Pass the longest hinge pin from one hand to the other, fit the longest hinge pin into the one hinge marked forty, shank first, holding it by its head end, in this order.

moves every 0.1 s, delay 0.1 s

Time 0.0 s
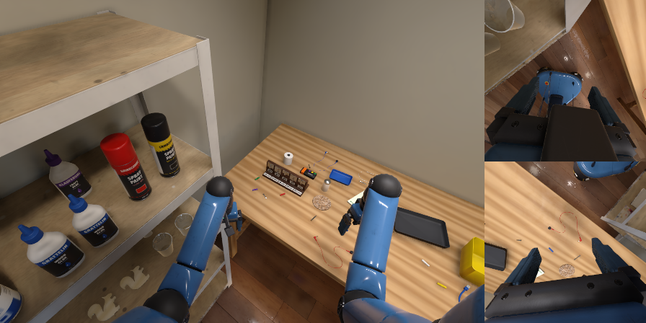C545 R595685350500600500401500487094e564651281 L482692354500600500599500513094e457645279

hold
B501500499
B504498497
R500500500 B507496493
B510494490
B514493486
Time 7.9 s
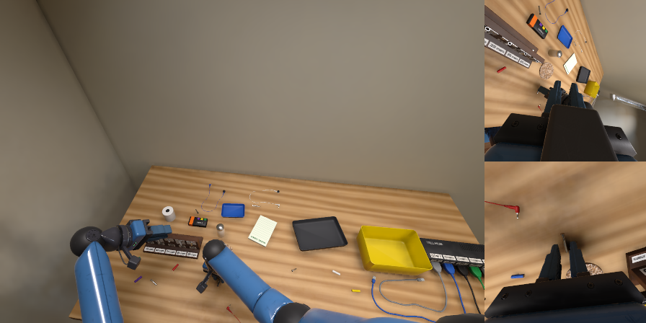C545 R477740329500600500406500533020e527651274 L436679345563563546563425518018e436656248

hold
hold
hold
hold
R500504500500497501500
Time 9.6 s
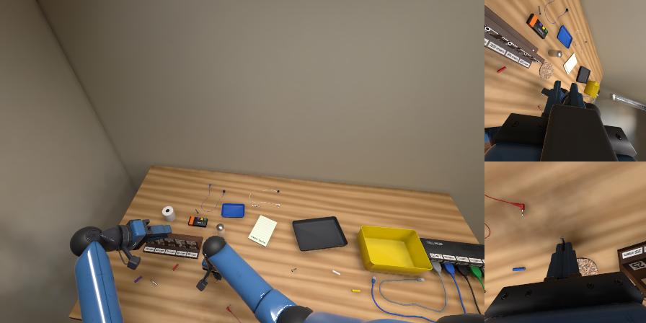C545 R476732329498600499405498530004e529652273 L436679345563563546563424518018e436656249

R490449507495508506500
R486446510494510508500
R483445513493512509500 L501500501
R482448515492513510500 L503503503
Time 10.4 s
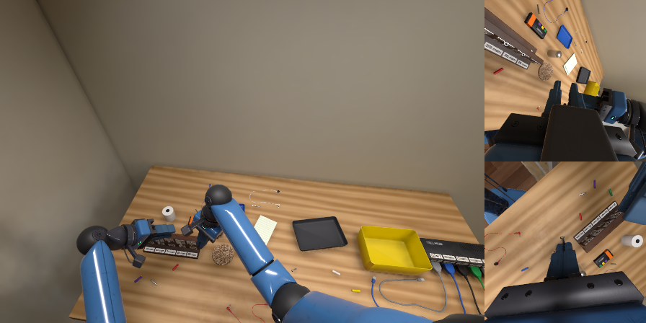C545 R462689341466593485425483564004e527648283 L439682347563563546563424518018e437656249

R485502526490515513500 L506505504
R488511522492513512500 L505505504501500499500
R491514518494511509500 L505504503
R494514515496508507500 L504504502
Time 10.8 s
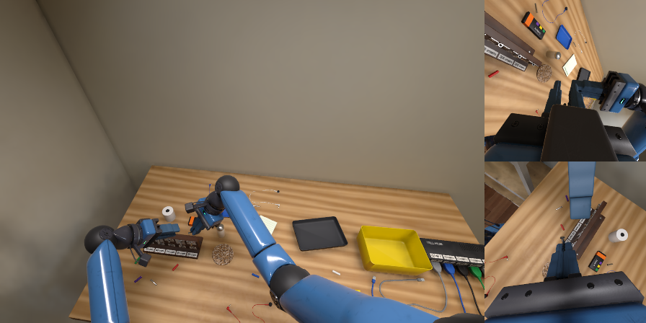C545 R455690351446582482444481581004e526643292 L442684349563562546563424517018e437656249

R496513511497506506500 L504504502
R497510510497505505500 L504503502
R499508508497504504500 L504503502
R500505504
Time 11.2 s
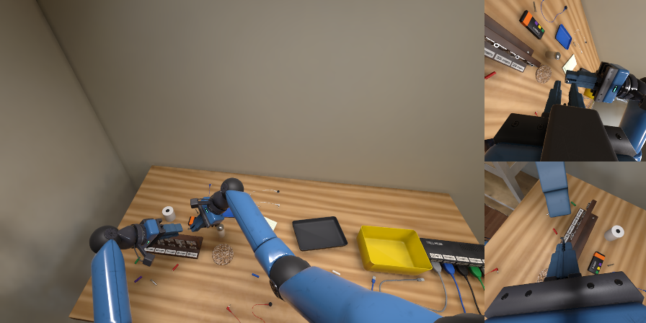C545 R453696357438576482453482586004e526641296 L443686350563562546563424517018e437656250

R500502501
hold
hold
hold
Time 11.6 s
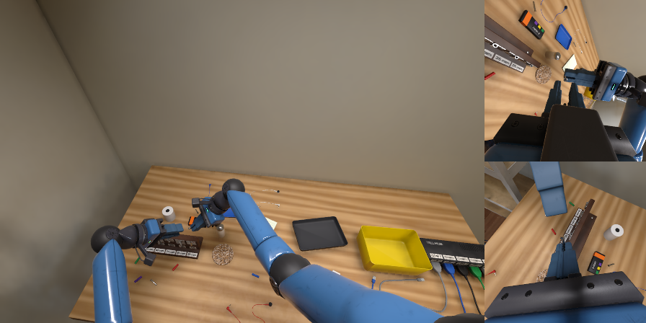C545 R453697358437575482454482587004e526640297 L444686351563562546563424517018e437656250

hold
L507505505498500502500
L514511509497499504500
L514511508498499504500
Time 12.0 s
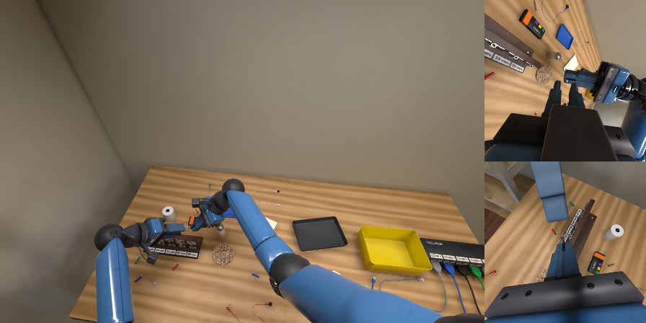C545 R453697358437576483454482587004e526640297 L446688352562564545564425518018e437656250

L510508506
R500499500 L507507505500500501500
L505506504
hold
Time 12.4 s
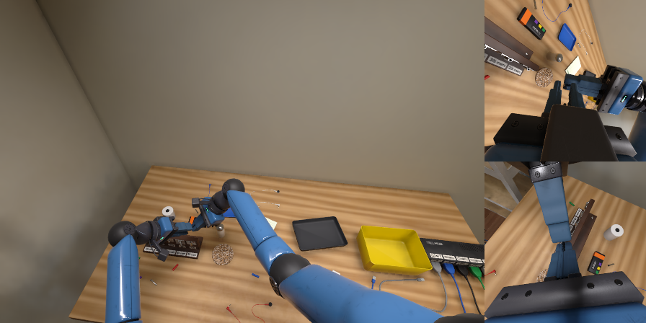C545 R453696358437575482454482587004e526640297 L450692355559567545566428520018e438656252

L501500500
L500500499500500500482
L500500499
hold
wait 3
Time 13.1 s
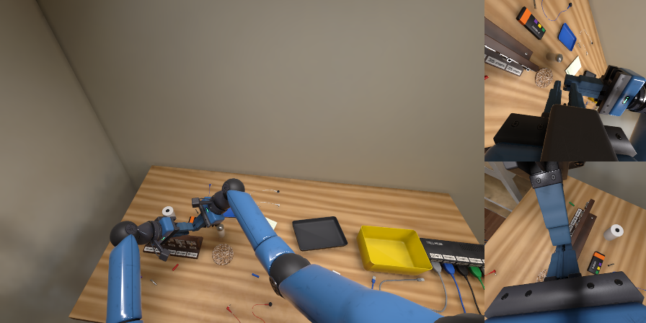C545 R453696358437575482454482587004e526640297 L451692355559567545566428520018e438656252

hold
L500500500
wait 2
R500499500500500500512
hold
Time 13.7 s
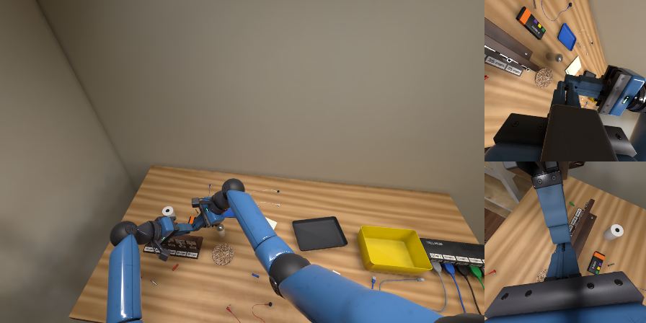C545 R453697358437576483454482587004e526640297 L451692355560567545566428520007e438656252

hold
hold
hold
hold
R504496500500500500528
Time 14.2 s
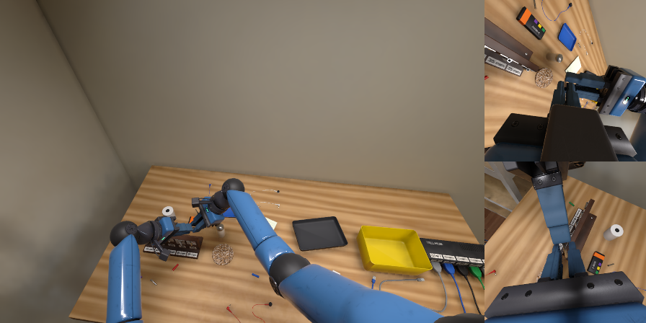C545 R453696358437576482454482587016e526640297 L451693355559567545566428520007e438656252

R509489502
R513485503
R513484503
R510488502
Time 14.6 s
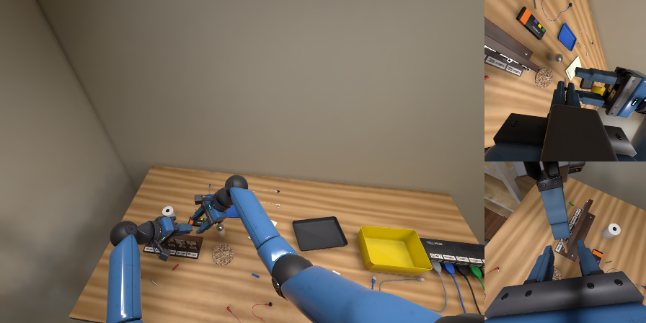C545 R457692359437576483454482587044e528641297 L451693355560567545566428520007e438656252

hold
hold
hold
hold
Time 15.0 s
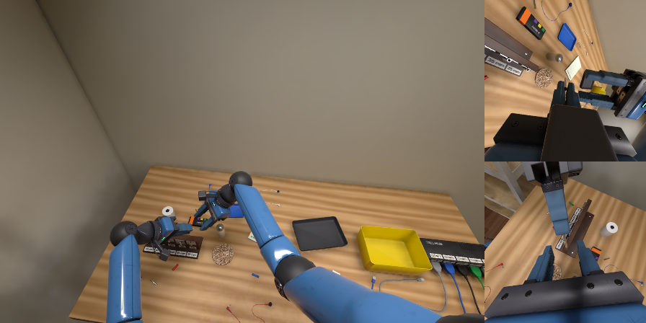C545 R459689359437576483454482587044e529641296 L451692355559567545566428520007e438656252

hold
hold
R501497502500499499500 L492507503499503507500
R502495503500498498500 L483514506497507514500
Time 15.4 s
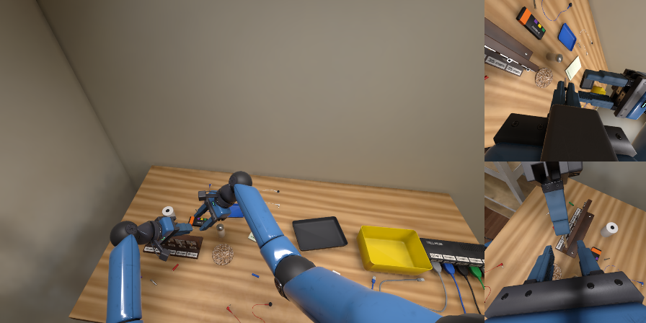C545 R459689359437576482454482587044e529641297 L450693355559568544567429519007e438656252

R503495504500498498500 L474518508495510519500
R502495505500498498500 L466520508493512524500
L461516507491514526500
R500499500500499499500 L459511506490515526500
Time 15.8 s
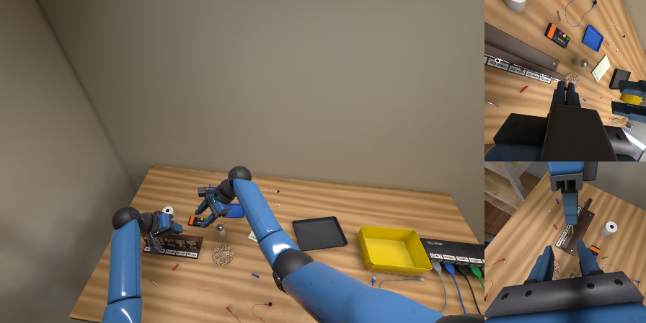C545 R460687361440578481451483585044e528639299 L437701358541587529589455511007e436653262

L460506504490514523500
L463501502490512520500
L467499501490510518500
L472500501491509515500
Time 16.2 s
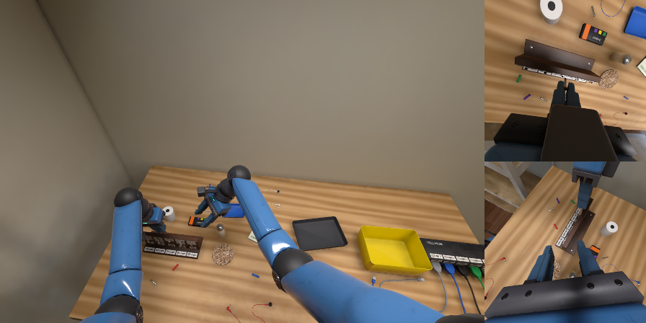C545 R460687361441578480450484585044e528639299 L420704360514599509599487496007e432647276

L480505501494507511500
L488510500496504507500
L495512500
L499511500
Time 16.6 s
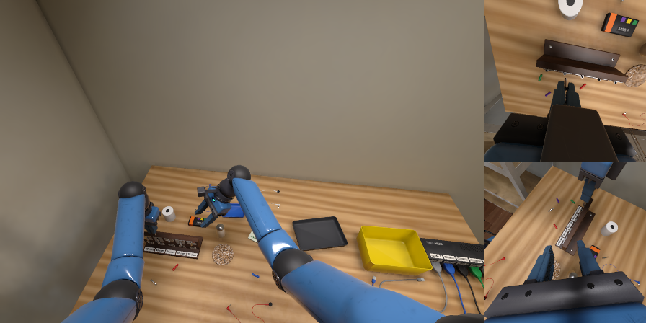C545 R460687361441578480450484585044e528639299 L412707360500600499599500488007e431643283

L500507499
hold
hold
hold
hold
